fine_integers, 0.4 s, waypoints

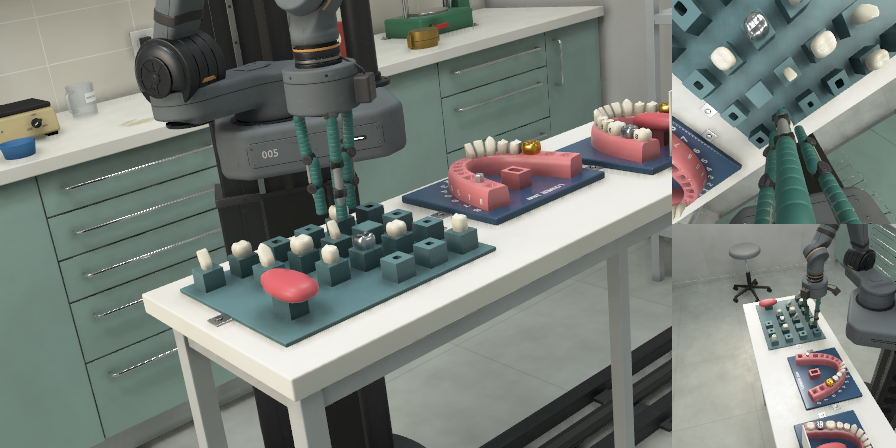R 298 52 19, 0 -1 -100, 56 -83 1, 33. Base. Camera 1458 -62 390, -94 9 -32, 14 98 -14
29828,5221,1939,29899,9215,-128,3349,0,0,0

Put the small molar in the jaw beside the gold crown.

29898,5277,1944,29920,9217,-121,2248,-7,15,9
